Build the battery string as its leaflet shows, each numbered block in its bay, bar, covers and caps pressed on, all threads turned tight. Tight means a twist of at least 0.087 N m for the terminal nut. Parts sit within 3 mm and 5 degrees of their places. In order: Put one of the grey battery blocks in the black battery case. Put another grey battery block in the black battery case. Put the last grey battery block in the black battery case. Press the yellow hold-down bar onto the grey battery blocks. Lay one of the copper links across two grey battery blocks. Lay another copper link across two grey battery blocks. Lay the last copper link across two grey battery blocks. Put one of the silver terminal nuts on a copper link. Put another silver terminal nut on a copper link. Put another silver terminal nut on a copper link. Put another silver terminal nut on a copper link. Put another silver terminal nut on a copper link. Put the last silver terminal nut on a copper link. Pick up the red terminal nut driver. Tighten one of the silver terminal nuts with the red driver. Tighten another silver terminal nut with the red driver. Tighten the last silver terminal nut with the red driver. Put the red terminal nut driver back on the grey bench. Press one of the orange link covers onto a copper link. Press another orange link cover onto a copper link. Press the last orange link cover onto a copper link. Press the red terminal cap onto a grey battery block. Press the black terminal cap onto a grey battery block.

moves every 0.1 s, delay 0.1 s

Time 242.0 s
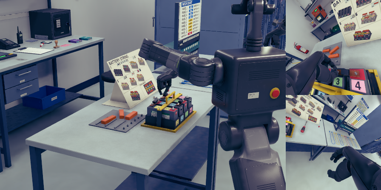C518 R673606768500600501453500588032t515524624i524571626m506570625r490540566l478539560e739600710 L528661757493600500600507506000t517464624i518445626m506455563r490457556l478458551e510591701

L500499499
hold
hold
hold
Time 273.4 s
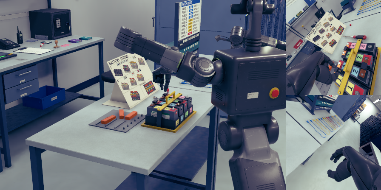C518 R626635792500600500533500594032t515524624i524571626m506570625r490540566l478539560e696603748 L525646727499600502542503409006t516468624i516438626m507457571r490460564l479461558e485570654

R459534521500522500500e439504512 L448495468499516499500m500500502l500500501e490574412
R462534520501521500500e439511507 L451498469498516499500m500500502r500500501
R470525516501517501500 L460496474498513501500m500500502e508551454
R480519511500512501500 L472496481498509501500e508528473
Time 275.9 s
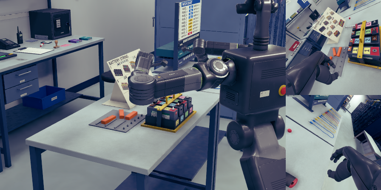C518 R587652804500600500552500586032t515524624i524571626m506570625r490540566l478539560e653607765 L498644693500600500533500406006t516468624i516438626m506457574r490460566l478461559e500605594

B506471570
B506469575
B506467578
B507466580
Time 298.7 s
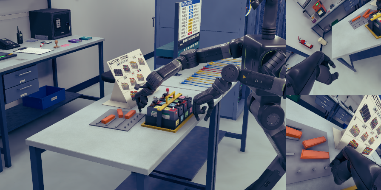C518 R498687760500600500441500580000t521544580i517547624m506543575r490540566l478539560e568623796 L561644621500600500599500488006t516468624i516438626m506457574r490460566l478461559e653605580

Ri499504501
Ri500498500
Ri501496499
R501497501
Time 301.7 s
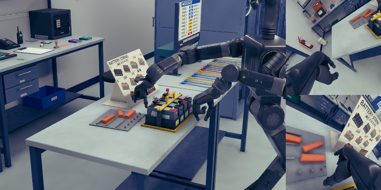C518 R498677759500600500441500580065t516493624i515603625m506543575r490540566l478539560e567618797 L561644621500600500599500488006t516468624i516438626m506457574r490460566l478461559e653605580

Rt500497499
hold
R501499501500499500500t500508501i500497501
R500499501500492501500t500514502i500492502
R500500501500485501500t500515500i500489501
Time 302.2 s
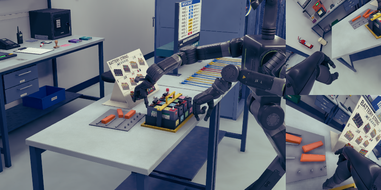C518 R498677759500600500440500580070t515489623i515605624m506543575r490540566l478539560e567618797 L561644621500600500599500488006t516468624i516438626m506457574r490460566l478461559e653605580

R501500502500481500500t500513494i500488499
R501500502500479500500t500512487i500489494
R500500502500479500500t501511484i500488486
R500500501500479500500t501509488i501488484
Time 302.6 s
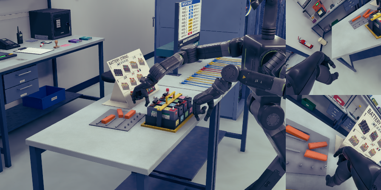C518 R498677759500600500422500562042t515509619i515589624m506543575r490540566l478539560e569617804 L561644621500600500599500488006t516468624i516438626m506457574r490460566l478461559e653605580

R500500501499479500500t501511494i501490489e507495517
R500500501499479500500t501510497i502490495
R500500502500479501500t501511499i501491499
R500500502500479501500t500503500i500499499
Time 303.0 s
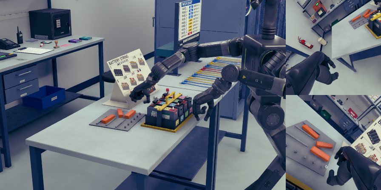C518 R498678759500600500407500536022t517522607i516574608m506543575r490540566l478539560e572616811 L561644621500600500599500488006t516468624i516438626m506457574r490460566l478461559e653605580

R500500502499479500500t500499499i500498499m500500498r500500499l501500499
R500499501499479500500t499494500i500497500m500500499r500501500l501500500
R500500501500479500500t500501500
R500500502500479500500i501496501m500500501r500500501
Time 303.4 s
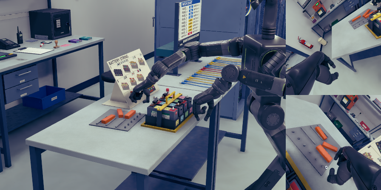C518 R497678760500600500400500505017t517524606i517569607m506543573r490540566l479539559e575616816 L561644621500600500599500488006t516468624i516438626m506457574r490460566l478461559e653605580

R500500502499479500500t501504500i500497500e505495509
R500500502499479501500t501503500
R500500501500479501500t500500499i500498499r500500499
R500500502500479500500t500504498i501494498m500500498r500500497l500500498
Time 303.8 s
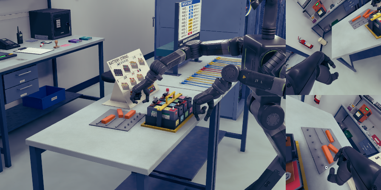C518 R497678760500600500403499474012t517527606i517565608m506543574r490540566l479539560e577614820 L561644621500600500599500488006t516468624i516438626m506457574r490460566l478461559e653605580

R499500502500479500500t500499500i500499500m500501500r500500499l500501500
R500500501500479500500t500503499i500497499m500500499l500500499
R501501501500479500500t500500501i499503501m500500501r500500502l500500501
R500500501499479500500i500502501m500500501r500500501
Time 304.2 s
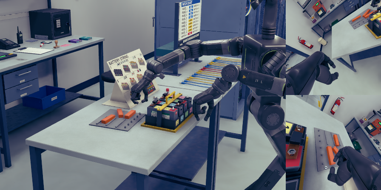C518 R497679760500600500415500447010t517529606i518563607m506543573r490540565l479539559e577614821 L561644621500600500599500488006t516468624i516438626m506457574r490460566l478461559e653605580

R500501501499481501500
R500502501500484501500
R501504501500490500500
R500503501500496500500
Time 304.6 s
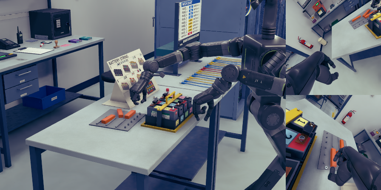C518 R497680760499600499433499426010t517529606i518565608m506543574r490540566l479539560e577617819 L561644621500600500599500488006t516468624i516438626m506457574r490460566l478461559e653605580

R501504501
R501504501
R501504501
R500503501
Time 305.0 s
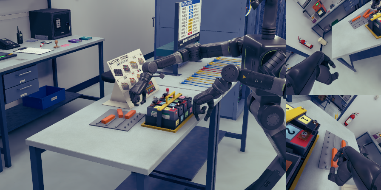C518 R497682760500600499436499423010t517529606i518565608m506543574r490540566l479539560e577619818 L561644621500600500599500488006t516468624i516438626m506457574r490460566l478461559e653605580

R501503501
R501503501
R501502501
hold
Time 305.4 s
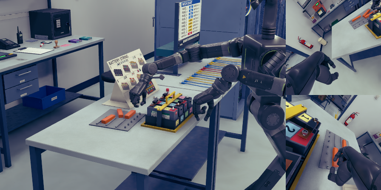C518 R497684760500600499436499424010t517529606i518565608m506543574r490540566l479539560e577620818 L561644621500600500599500488006t516468624i516438626m506457574r490460566l478461559e653605580

hold
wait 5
R501504501
R501510501e497501497
R501513501501499500500e498503496
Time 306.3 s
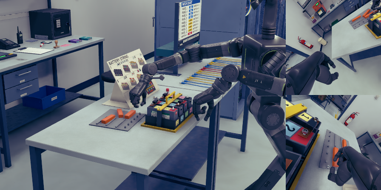C518 R497684760500600499436499424010t517529606i518565608m506543574r490540566l479539560e577620817 L561644621500600500599500488006t516468624i516438626m506457574r490460566l478461559e653605580

R501511501
R501510501
R501509501
R501507501
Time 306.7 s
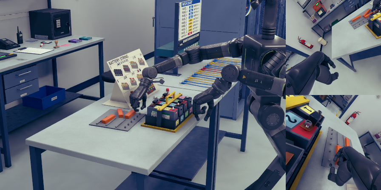C518 R497690760500600500436500423010t517529606i518565608m506543574r490540566l479539560e576622816 L561644621500600500599500488006t516468624i516438626m506457574r490460566l478461559e653605580

R501506501
hold
hold
hold
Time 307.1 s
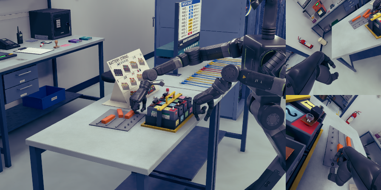C518 R497693760500600500436500423010t517529606i518565608m506543574r490540566l479539560e576623815 L561644621500600500599500488006t516468624i516438626m506457574r490460566l478461559e653605580

R500500501
R500501501500500499500
R501502500
R501502500
hold
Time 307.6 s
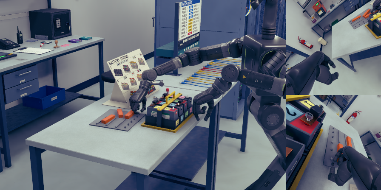C518 R497693760501600500436500423010t517529606i518565608m506543574r490540566l479539560e576624815 L561644621500600500599500488006t516468624i516438626m506457574r490460566l478461559e653605580

hold
hold
hold
hold
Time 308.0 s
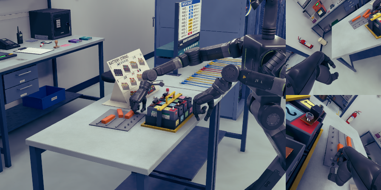C518 R497693760500600500436500423010t517529606i518565608m506543574r490540566l479539560e576624815 L561644621500600500599500488006t516468624i516438626m506457574r490460566l478461559e653605580

hold
Rm500501501
hold
R501500501
hold
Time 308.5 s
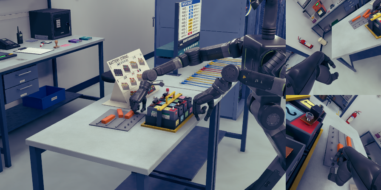C518 R497693760500600500436500423010t517529606i518565608m506544574r490540566l479539560e576624815 L561644621500600500599500488006t516468624i516438626m506457574r490460566l478461559e653605580

Rm500500501
R500500500
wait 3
Rt500505500i500495500m500500499
hold
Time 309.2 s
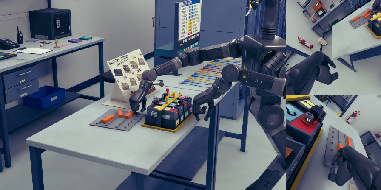C518 R497693760500600500436500423010t517529606i518565608m506544575r490540566l479539560e576624815 L561644621500600500599500488006t516468624i516438626m506457574r490460566l478461559e653605580

Ri500495500
Ri501495500
Ri501495500
Rt501501500i501494499
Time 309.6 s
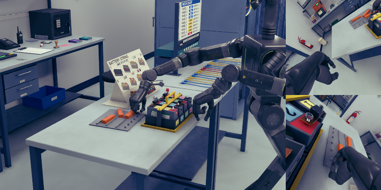C518 R497693760500600500436500423002t517534606i518558608m506543574r490540566l479539560e576624814 L561644621500600500599500488006t516468624i516438626m506457574r490460566l478461559e653605580

Rt500502500i500494499
Rt500499500i500499500
Rt500502498i500498498r500500499l500500499
Rt501504498i501497498m500500497r500500497l501500497
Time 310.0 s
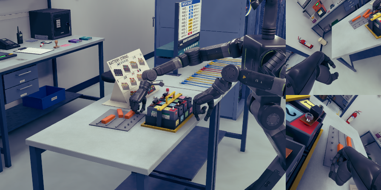C518 R497693760500600500436500423000t517534607i519555608m506543574r490540566l479539560e576624814 L561644621500600500599500488006t516468624i516438626m506457574r490460566l478461559e653605580

hold
Ri501496498m500500497r500500497
Rt500504498m500500497r500500497l500500498
Ri500495498m500500497l500500498
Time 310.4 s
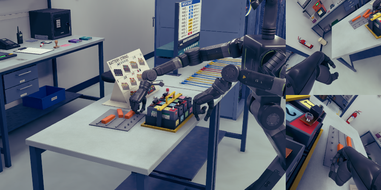C518 R497693760500600500436500423000t518534606i519555608m506544571r490540563l479539557e576624814 L561644621500600500599500488006t516468624i516438626m506457574r490460566l478461559e653605580

Rm500500497r500500497l500500498
Rm500500497l501501498
hold
Rm500500497r500501498l500501498
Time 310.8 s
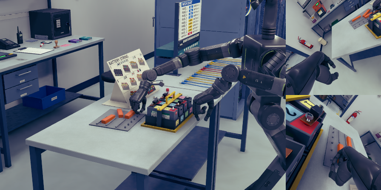C518 R497693760500600500436500423000t517534606i519555608m506544567r490540560l479540554e576624814 L561644621500600500599500488006t516468624i516438626m506457574r490460566l478461559e653605580

R501498501
R501495501
R500491501m500501499r499502499l500501500
R500489501
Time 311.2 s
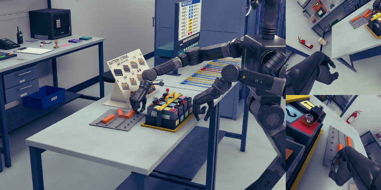C518 R497692760501600500436501423000t517534606i519555609m506544565r490541558l479541552e576624815 L561644621500600500599500488006t516468624i516438626m506457574r490460566l478461559e653605580

R501490501
R501490501
R501490501
R500490501
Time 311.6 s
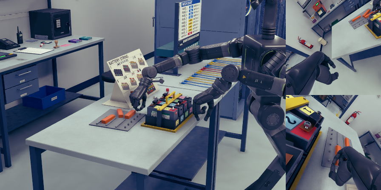C518 R497688760501600500436501423001t517534606i519555609m506545564r490542557l478541552e576622816 L561644621500600500599500488006t516468624i516438626m506457574r490460566l478461559e653605580

R500492501
R501495500
hold
R501499501
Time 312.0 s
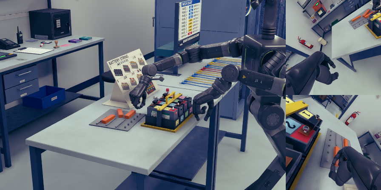C518 R497686760501600500436501423001t517534606i519555609m506545564r490542557l478541552e576620817 L561644621500600500599500488006t516468624i516438626m506457574r490460566l478461559e653605580

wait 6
R501495500
R501490500
R501480500
R504472499500501500500e501483508
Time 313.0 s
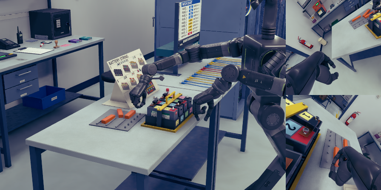C518 R497684760501600500436501423001t517534606i519555609m506545564r490542557l478541552e576620817 L561644621500600500599500488006t516468624i516438626m506457574r490460566l478461559e653605580

R515464492500506500500e506476516
R528460485500511500500e510473521
R536457479499514500500e510472519
R539458477499516500500
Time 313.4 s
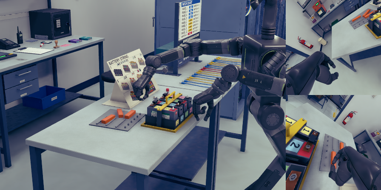C518 R502671757500600500430500428001t517534606i519555609m506545564r490542557l478541552e578611823 L561644621500600500599500488006t516468624i516438626m506457574r490460566l478461559e653605580

R541460475500517499500
R543464474500518499500
R545468472500519499500
R546476472500519499500
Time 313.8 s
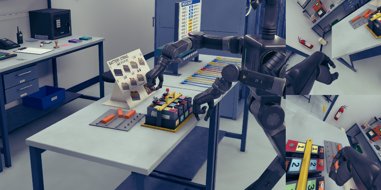C518 R519654746500600500415500447001t517534606i519555609m506545564r490542557l478541552e581601827 L561644621500600500599500488006t516468624i516438626m506457574r490460566l478461559e653605580

R549490470500520499500
R548506470500520499500e480500473
R537526477500516499500e481510472 Le500501500
R525538485500511499500
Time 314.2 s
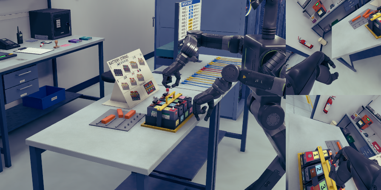C518 R539649734500600500404500473001t517534606i519555609m506545564r490542557l478541552e575599820 L561644621500600500599500488006t516468624i516438626m506457574r490460566l478461559e653605580

R514539493500506499500
R507525497
R502513500
R501504501
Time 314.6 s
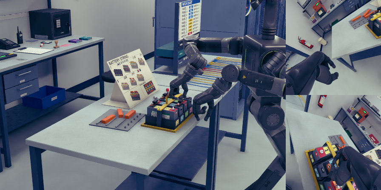C518 R546663729500600500401500484001t517534606i519555609m506545564r490542557l478541552e572607813 L561644621500600500599500488006t516468624i516438626m506457574r490460566l478461559e653605580

hold
hold
hold
hold
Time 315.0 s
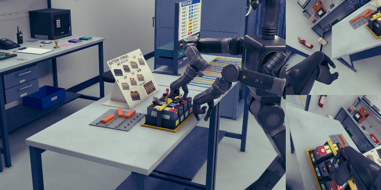C518 R546664729500600500401500483001t517534606i519555609m506545564r490542557l478541552e572608813 L561644621500600500599500488006t516468624i516438626m506457574r490460566l478461559e653605580

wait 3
R500502501500501500500
R500505502
R501506502
R501505501
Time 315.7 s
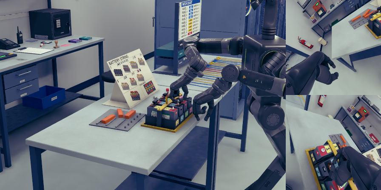C518 R546666729500600500401500484001t517534606i519555609m506545564r490542557l478541552e572608813 L561644621500600500599500488006t516468624i516438626m506457574r490460566l478461559e653605580

hold
hold
hold
R501500502500508500500
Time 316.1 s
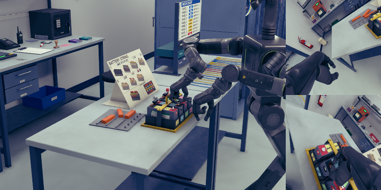C518 R546667729500600500401500484000t517534606i519555609m506545564r490542557l478541552e572609813 L561644621500600500599500488006t516468624i516438626m506457574r490460566l478461559e653605580

R501501502500516500500e493502485
R501501501501522500500
R501501502501525500500
R501501502500526500500
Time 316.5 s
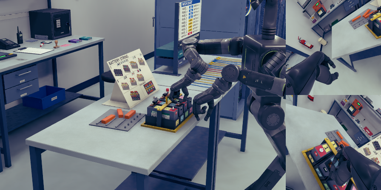C518 R546667729500600500400500504000t517535606i519555609m506545564r490542557l478541552e569610808 L561644621500600500599500488006t516468624i516438626m506457574r490460566l478461559e653605580

R501501501500525500500
R501501501500516500500
R501501501500506500500
hold
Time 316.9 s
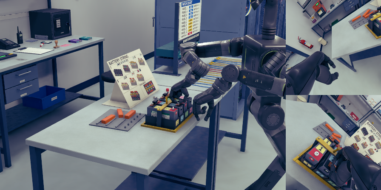C518 R546667730500600500406500535000t517535606i519555609m506545564r490542557l478541552e567614800 L561644621500600500599500488006t516468624i516438626m506457574r490460566l478461559e653605580

hold
R501499501
R501498501
R501497501
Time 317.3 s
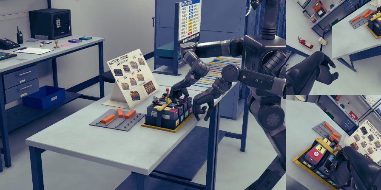C518 R546667730500600500407500536000t517535606i519555609m506545564r490542557l478541552e566614800 L561644621500600500599500488006t516468624i516438626m506457574r490460566l478461559e653605580

hold
R501497501i501495497
Rt500504498
hold
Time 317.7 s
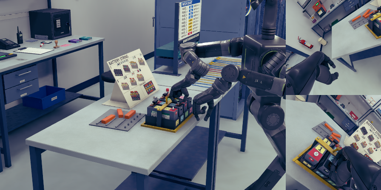C518 R547667730500600500407500536000t517535606i519555609m506545564r490542557l478541552e566614800 L561644621500600500599500488006t516468624i516438626m506457574r490460566l478461559e653605580

Rt501502500
R500499501
Rt501500500i500502500m500500502r500500502l501499501
Rt500496501i499507501m500499507r500499504l500500503
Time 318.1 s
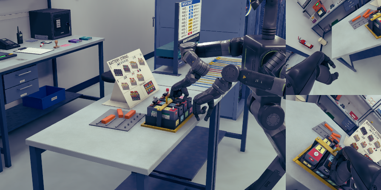C518 R547666730500600500407500536000t518538605i519551606m506545564r490542557l478541552e566614800 L561644621500600500599500488006t516468624i516438626m506457574r490460566l478461559e653605580

Rt499493502i498511501m500497507r501497505l500499504
Rm500499507r500499506
Rm500499503
Rt500499500m500500502r500500502l500500502
